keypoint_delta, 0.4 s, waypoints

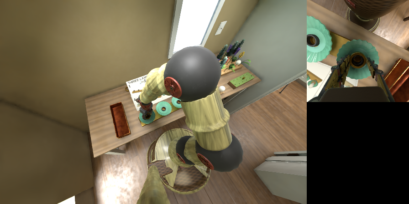R -50 804 309, -1 100 1, -61 0 -79, 54. Base. Camera 900, 0 88 48, 100 0 0

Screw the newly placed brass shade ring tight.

R500499500506501508494501491 B501500500
